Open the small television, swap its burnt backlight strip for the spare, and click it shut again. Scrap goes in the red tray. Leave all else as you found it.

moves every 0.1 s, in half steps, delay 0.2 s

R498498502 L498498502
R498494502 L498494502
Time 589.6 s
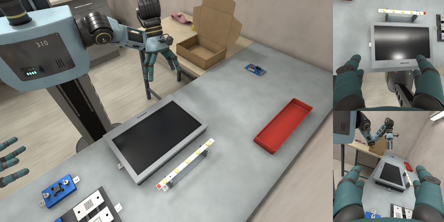C550 R402602299572507569566464434112t519434631i519566631m481566631r481434631e302582306 L496604386516591461421488439112t519566631i519434631m481434631r481566631e480612457

R498480502e502482500 L498480502e502480500
R498462500e502464500 L498462500e502462500
R498444500e502448500 L498444500e504446499
R498434502e500442500 L498434502e508438497
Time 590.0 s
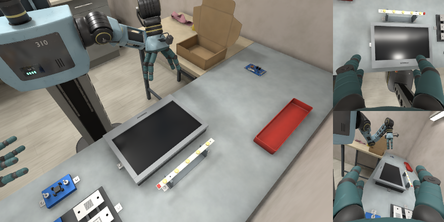C550 R402601299572507569566464434112t519434631i519566631m481566631r481434631e302581306 L496602386516591461421488439112t519566631i519434631m481434631r481566631e481611457

R498436502e500442500 L498436502e506440497
R498440502e500444500 L498440502e502442500
R498448500e502446500 L498448500e496446503
R498460500e504452499 L498460500e491456506
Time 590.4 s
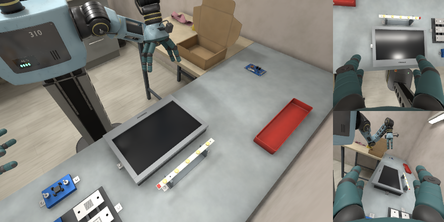C550 R402591299573507568566464434112t519434631i519566631m481566631r481434631e301572306 L496592386516591461421488439112t519566631i519434631m481434631r481566631e482602457

hold
R498490502 L498490502
hold
hold
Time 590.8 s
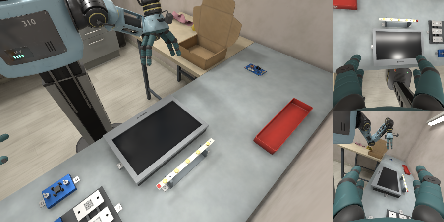C550 R402585299573507569566464434112t519434631i519566631m481566631r481434631e302564306 L496587386516591461421488439112t519566631i519434631m481434631r481566631e481594457

hold
B499504497
B496511490
B492520481
B488530472
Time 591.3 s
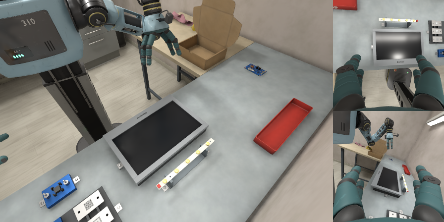C550 R401585299573507568566464433112t519434631i519566631m481566631r481434631e302564306 L497586385516591461421488440112t519566631i519434631m481434631r481566631e481594457

B485539464
B483546458
B481551453
B480556448
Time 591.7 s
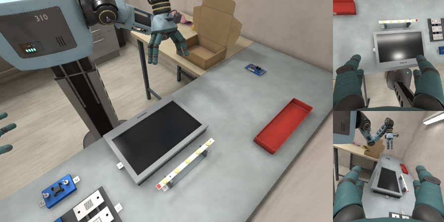C550 R401585308579507561559464428112t519434631i519566631m481566631r481434631e303564322 L504586386512591460416488447112t519566631i519434631m481434631r481566631e493594458

B479560444
B478563442
B478564441
B478563442
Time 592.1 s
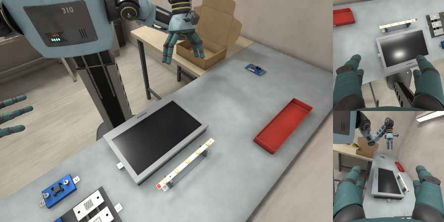C550 R404585324588507547547464419112t519434631i519566631m481566631r481434631e308564352 L518586383505591458408488462112t519566631i519434631m481434631r481566631e518594457

B479561444
B480557447
B481552451
B483546457
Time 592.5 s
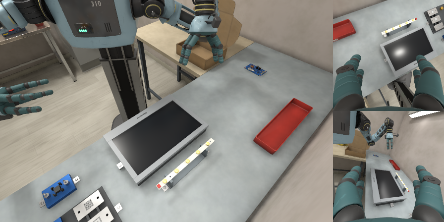C550 R410585340595507531532464412112t519434631i519566631m481566631r481434631e320564384 L533586378498591458403488478112t519566631i519434631m481434631r481566631e545594450

B485539464
B488531471
B492522479
B495513488
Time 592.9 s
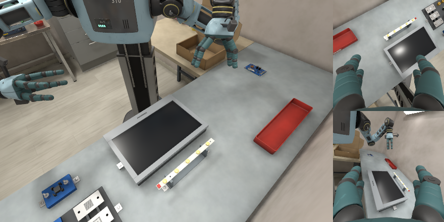C550 R416585350598507519521464409112t519434631i519566631m481566631r481434631e333564407 L542587373492591459401487491112t519566631i519434631m481434631r481566631e565594443

hold
hold
hold
hold
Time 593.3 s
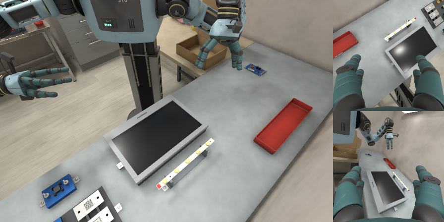C550 R417585352598507516518464408112t519434631i519566631m481566631r481434631e338564414 L544587372491591459401488494112t519566631i519434631m481434631r481566631e571594439

hold
hold
hold
hold
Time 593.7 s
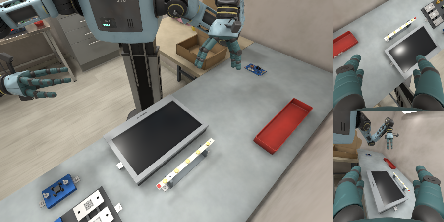C550 R417585353598507516518464408112t519434631i519566631m481566631r481434631e338564414 L544586372491591459401488494112t519566631i519434631m481434631r481566631e570594440

Rt500502500i500498500m500498500r500502500 L492498499498502502500t500498500i500503500m500503500r500497500
Rt500512500i500488500m500488500r500512500 L485500496497506509500t500488500i500512500m500512500r500488500e501496508
L470500493492512515500t500488500i500512500m500512500r500488500e501496516
Rt500511500i500489500m500489500r500511500 L457498487490518524500t500489500i500511500m500511500r500489500e502494522
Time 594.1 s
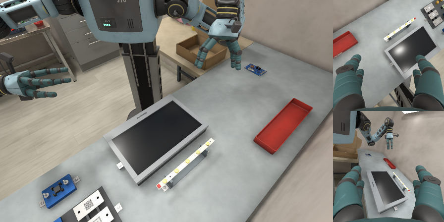C550 R417585353598507516518464408112t519436631i519564631m481564631r481436631e338564414 L543586372490591459401487494112t519564631i519436631m481436631r481564631e570594440

Rt500511499i500490499m500490499r500510499 L438496484488526535500t500489500i500511500m500511500r500489500e497500521
Rt500511500i500489500m500489500r500511500 L424492481485532545500t500489500i500511500m500511500r500489500e490514514
Rt500511500i500489500m500489500r500511500 L407484479481536558500t500489500i500511500m500511500r500489500e480530503
Rt500512500i500488500m500488500r500512500 L395476481481538568500t500489500i500511500m500511500r500489500
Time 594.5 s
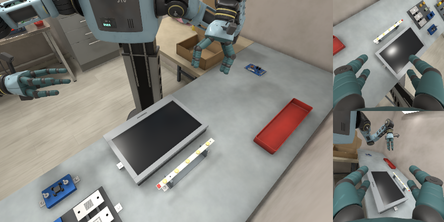C550 R417585353598507516518464408082t519452631i519550631m481550631r481450631e338564414 L535586369474586456404473506082t519548631i519450631m481450631r481550631e571593442

Rt500512500i500489500m500489500r500511500 L390466488483538576500t500496500i500506500m500506500r500495500
Rt500512500i500489500m500489500r500511500 L393456494485536580500t500482497i500528495m500528495r500472495
Rt500511500i500488500m500488500r500512500 L400448499488532583500t500497500i500504500m500504500r500496500
Rt500505500i500489500m500489500r500511500 L407440502492528585500t500485497i500522495m500522495r500478495
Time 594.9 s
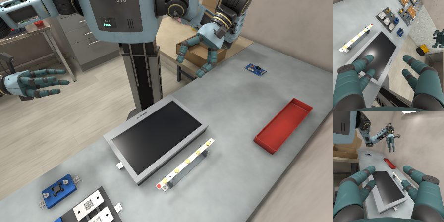C550 R417585353598507516518464408054t519467631i519537631m481537631r481463631e338564414 L518582366436565459423443528059t519537631i519462631m481462631r481539631e567598442

R501502504t500504500i500494500m500494500r500506500 L417434504496526586500t500506501i500491501m500491501r500508501
R503504504498502500500t500504499i500494499m500494499r500506499 L428430504503522587500i500491501m500491501
R505508505496504501500t500514496i500482494m500482494r500518494 L441430502509520588500
R507512507492506499500t500501500i500499500m500499500r500501500 L451430498513518587500
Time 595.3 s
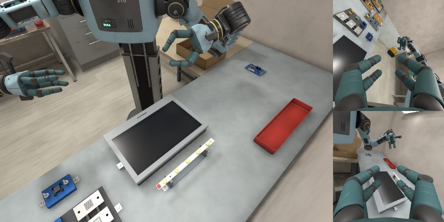C550 R417585353598507516518464408035t519475631i519526632m481526632r481474632e338564414 L503572366409528469461417540039t519529631i519474630m481474630r481526630e560607440

R510518510490508500500i500503501m500503501r500497501 L462432494519514586500
R513524514488510500500 L470436489527512585500
R515528516484512503500t500497501 L479442481532508582500
R515530518482514503500 L485448474538506579500
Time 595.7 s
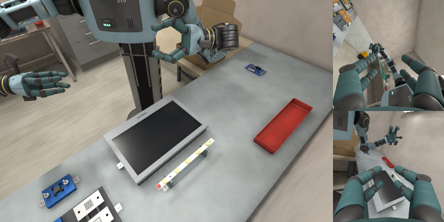C550 R418587353599508512514461409028t519478631i519522631m481522631r481478631e337565416 L495560366404484479508406534054t519535631i519465631m481465631r481534631e550616438

R517532519480514503500t500499500 L490460465545504575500
R516532522480516503500 L493472457551504571500
R518532521480514503500 L493486448558502565500
R516532522481514505500 L490500443563500560500
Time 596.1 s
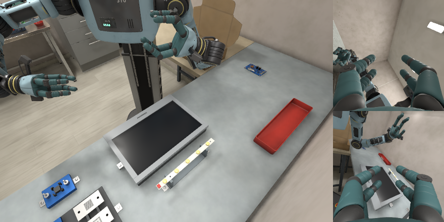C550 R421592356599510504508452413032t519476631i519524631m481524631r481476631e335566420 L492551361418449474550414512054t519535631i519465631m481465631r481534631e538622438

R518532521481514505500 L488516439568498553500
R516532522481514505500 L483530438573498546500
R516530522481514507500 L477546437575498538500
R516530522481514507500 L470560440578498531500
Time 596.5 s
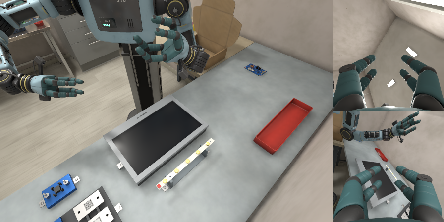C550 R423598359599512495503443418032t519476631i519524631m481524631r481476631e333568424 L491551350437437454575436485054t519535631i519465631m481465631r481534631e531624441

R517530519481514507500 L462572446579498525500
R517530519479514510500 L457584452582500516500e678390439
R517530519481514509500 L451596464583500508500e675364407
R516530520481514509500 L449612472585500500500e641358389
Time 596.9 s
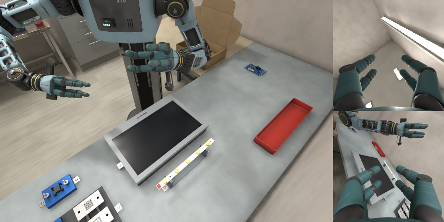C550 R426603361598515485499434425032t519476631i519524631m481524631r481476631e331569428 L485561340447452430585462462054t519535631i519465631m481465631r481535631e542619442

R516532522481512509500 L446624483588500491500e598370386
R516532520482512511500 L448630495588500483500e557396393
R516530520482512511500 L451634510587502475500
R517530519482512511500 L453634524584504469500
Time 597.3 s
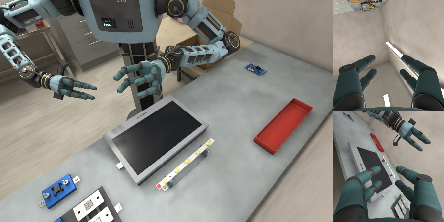C550 R429608364596518476497426432032t519476631i519524631m481524631r481476631e330571432 L476578335447487416585486449054t519535631i519465631m481465631r481535631e565600426

R517532519482514513500 L456632540583508464500
R519532519482514513500 L460626551580512460500
R519534517482512513500 L466620565578514456500
R519534515484512513500 L474614573575514451500
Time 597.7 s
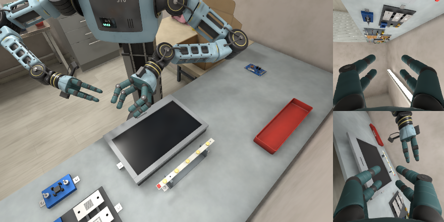C550 R431614367592521467497420441032t519476631i519524631m481524631r481476631e330573434 L469601338448534421583497444054t519535631i519465631m481465631r481535631e567592413

R521536515484512515500 L485604582570516447500
R521536515484512515500 L494592584566518446500
R522536512484512515500 L504578581560518447500
R522536512486512515500 L511566575554516450500
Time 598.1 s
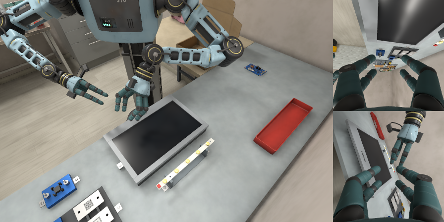C550 R434619368588525459500414449032t519476631i519524631m481524631r481476631e331577436 L465620349458574447578499438054t519535631i519465631m481465631r481535631e560594403

R524536510487512516500 L516552568547514453500e450508454
R524538508487512516500 L518542560539512457500
R523538506487512516500 L521532551534512460500
R525538506489512516500 L520526543528512465500
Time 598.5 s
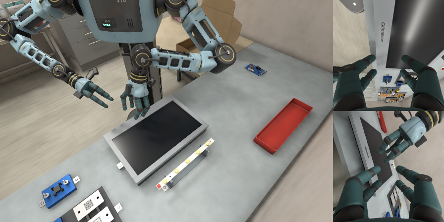C550 R438626370583528451504410456032t519476631i519524631m481524631r481476631e333584437 L467632362478594475572498430054t519535631i519465631m481465631r481535631e552597395

R525538506489512516500 L518518535524510472500
R525538506491512516500 L515514530518508477500e478494479
R525538504491512516500 L512510522513506482500e484488480
R525538502491510518500 L511506514510504486500e491484481
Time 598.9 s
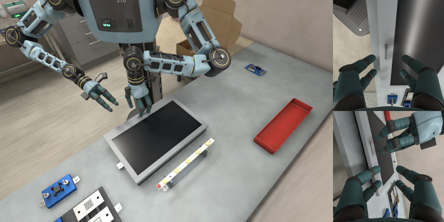C550 R442632370576532444510408461032t519476631i519524631m481524631r481476631e336591438 L471636369496599491566496425054t519535631i519465631m481465631r481535631e547597391

R527538502493510517500
R527536502493510517500
R525536502494510515500
R523532502494508515500
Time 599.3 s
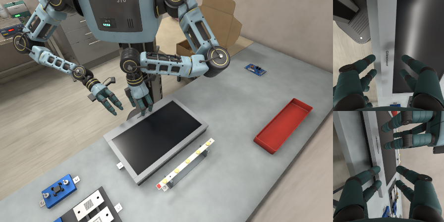C550 R446639370570536438516408465032t519476631i519524631m481524631r481476631e341598437 L473637371503600496564495424054t519535631i519465631m481465631r481535631e545595388

R521528503496506513500
R518526501496506513500
R516522501498506511500
R513520502497504509500
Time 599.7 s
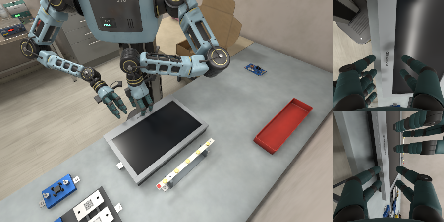C550 R449644370564539434522408467032t519476631i519524631m481524631r481476631e346603436 L473637371504600496564495424054t519535631i519465631m481465631r481535631e545595388

R510516500497504507500
R508512501499504506500
R508508501
R506506501499502504500
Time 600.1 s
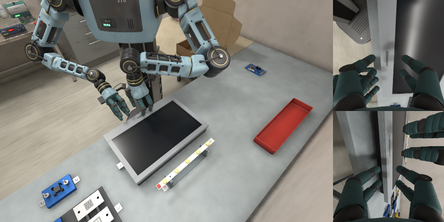C550 R451647369560541432526409468032t519476631i519524631m481524631r481476631e349607435 L473637371503600496564495424054t519535631i519465631m481465631r481535631e545595388

R502504502
hold
hold
hold
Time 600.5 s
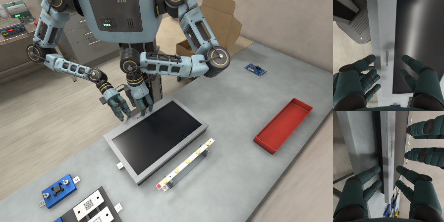C550 R452648369558542431527409468032t519476631i519524631m481524631r481476631e351608435 L473637371503600496564495424054t519535631i519465631m481465631r481535631e545595388

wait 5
R501498504 L501498504
hold
hold
hold
R507504495
R514508485
R523512478
R524516474
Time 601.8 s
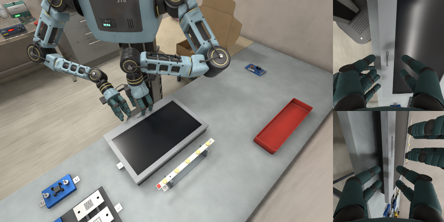C550 R452649369558542431527409468032t519476631i519524631m481524631r481476631e351608435 L473637372503600496564495424054t519535631i519465631m481465631r481535631e545595388

R524514476
R519512481
R512506488
R507498495
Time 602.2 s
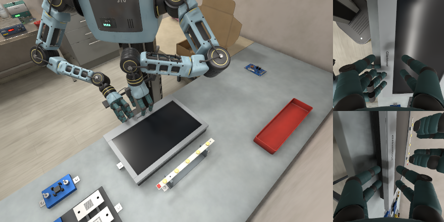C550 R456651365559542431527409468032t519476631i519524631m481524631r481476631e355611432 L473637372503600496564495424054t519535631i519465631m481465631r481535631e545595388

R502492500
R500486502
R500484502
R500484500
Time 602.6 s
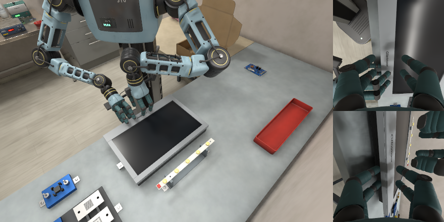C550 R458651364558542431527409468032t519476631i519524631m481524631r481476631e357611431 L473637372503600496564495424054t519535631i519465631m481465631r481535631e545595388

R500482502e494488487
R500482502t500504499r500504499e494488487 L499498504
R498482502i500497499m500497499r500506498e494490489
R498490502t500509497i500486496m500486496r500514496e495494493
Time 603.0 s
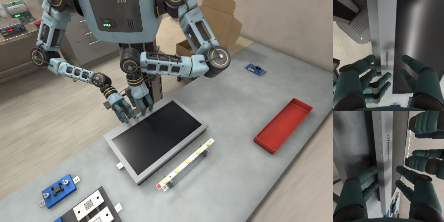C550 R458650363558542431527409468036t519471632i519524631m481524631r481471632e356611430 L473637371503600496564495424054t519535631i519465631m481465631r481535631e545595388

R498492502t500505498i500490497m500490497r500509497e497496494
R500492502t500504500i500493499m500493499r500507499e497498496
Ri500499501m500499501r500503500e500500498
Rt500500501i500502501m500502501r500501500
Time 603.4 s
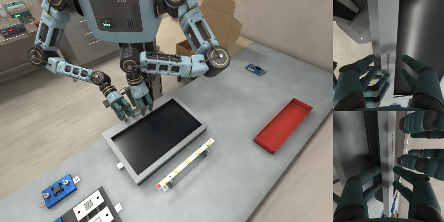C550 R457647364558542431527409468019t519480629i519515629m481515629r481481630e355609428 L473637372503600496564495424054t519535631i519465631m481465631r481535631e545595388

Rt500499500i500503501m500503501r500501500
Ri500503501m500503501
Ri500503501m500503501r500501500
hold
Rt500499500r500501500 L500504502
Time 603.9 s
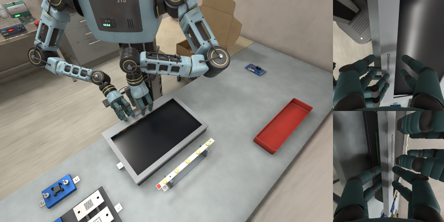C550 R457647364558542431527409468021t519479630i519516630m481516630r481479631e355609428 L473637372503600496564495424054t519535631i519465631m481465631r481535631e545595388

R500502500t500500501 L500508502500500502500
L502514502502500502500
Rt500501500 L502520502503500504500
L502522502505500503500
L502524502
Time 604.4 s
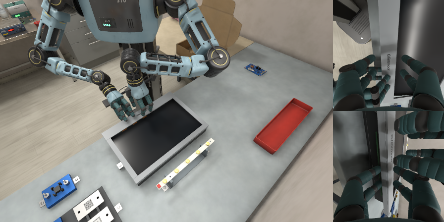C550 R457647364558542431527409468023t519478631i519518630m481518630r481479631e355609428 L473638372503600497564496424054t519535631i519465631m481465631r481535631e545595388

L502522500503500504500
L502518500503500504500
L500512502
L500508502
